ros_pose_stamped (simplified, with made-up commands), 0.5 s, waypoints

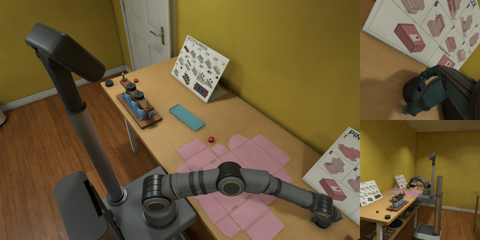R 568 -406 898, 0 0 -100, 87 -50 0, 68, tips 13 -1 104, 20 80 106, 5 79 106. Base. Camera -78 -341 1780, 41 58 -71, 82 -58 0
pose: {position: {x: 0.5683, y: -0.4057, z: 0.8979}, orientation: {x: 0.866, y: 0.500, z: 0.001, w: 0.001}}
gripper: {position: 0.0682}
thumb: {thumb_x: 0.0129, thumb_y: -0.0011, thumb_z: 0.1044}
index: {index_x: 0.0197, index_y: 0.0800, index_z: 0.1055}
middle: {middle_x: 0.0051, middle_y: 0.0794, middle_z: 0.1057}
base: {forward: 0.0000, left: 0.0000, turn_left: 0.000}

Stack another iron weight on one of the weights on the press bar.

pose: {position: {x: 0.5683, y: -0.4057, z: 0.8975}, orientation: {x: 0.866, y: 0.500, z: 0.001, w: 0.001}}
gripper: {position: 0.0402}
thumb: {thumb_x: 0.0130, thumb_y: 0.0142, thumb_z: 0.1045}
index: {index_x: 0.0196, index_y: 0.0659, index_z: 0.1056}
middle: {middle_x: 0.0051, middle_y: 0.0646, middle_z: 0.1057}
base: {forward: 0.0001, left: 0.0000, turn_left: 0.000}
